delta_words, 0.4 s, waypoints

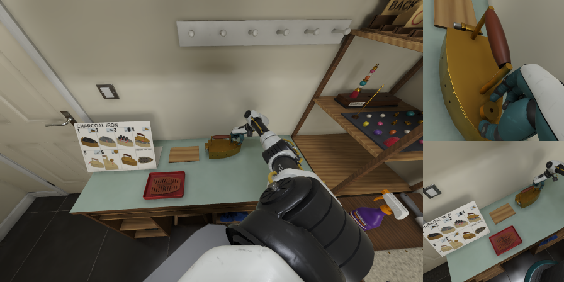R 156 669 636, -4 100 -6, -87 -1 49, 19, tips 15 24 124, 15 71 126, 6 44 74, -10 40 65, -22 40 59. Base. Camera 761, 0 72 70, 100 0 0

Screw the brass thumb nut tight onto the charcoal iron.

R right 1 near 1 tipaway 0 close 6t500504501i500494500m500500500r500500500l500499501 B500500500
